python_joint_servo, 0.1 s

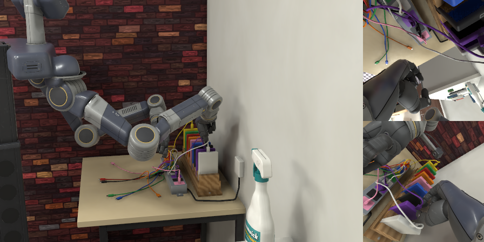R joints 43 65 -58 68 86 -80 -66, 590 -205 183, 18 4 -98, 21 97 8, 8, tips 15 31 124, 16 63 125, 7 44 74, -10 41 65, -22 39 60. L joints -41 40 23 71 42 -100 115, 434 -203 191, -22 -97 5, 15 2 99, 10, tips 17 -29 106, 17 -65 108, 6 -43 74, -10 -41 66, -22 -39 59. Torso joints 604. Base. Camera -228 -1751 739, 41 88 -26, 91 -42 -1
right.servo_j([0.742, 1.128, -1.013, 1.187, 1.508, -1.393, -1.152])
right.gripper.move(0.008)
right.move_thumb(0.015, 0.031, 0.124)
right.move_index(0.016, 0.063, 0.125)
right.move_middle(0.007, 0.044, 0.074)
right.move_ring(-0.010, 0.041, 0.065)
right.move_little(-0.022, 0.039, 0.060)
left.servo_j([-0.715, 0.704, 0.406, 1.238, 0.739, -1.752, 1.999])
left.gripper.move(0.010)
left.move_thumb(0.017, -0.029, 0.106)
left.move_index(0.017, -0.065, 0.108)
left.move_middle(0.006, -0.043, 0.074)
left.move_ring(-0.010, -0.041, 0.066)
left.move_little(-0.022, -0.039, 0.059)
torso.move(0.604)
base.move(0.000, 0.000, 0.000)

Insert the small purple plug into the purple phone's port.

right.servo_j([0.795, 1.080, -1.034, 1.316, 1.436, -1.332, -1.173])
right.move_index(0.016, 0.064, 0.125)
right.move_ring(-0.010, 0.041, 0.066)
right.move_little(-0.021, 0.039, 0.060)
left.move_thumb(0.018, -0.029, 0.106)
left.move_little(-0.021, -0.039, 0.059)
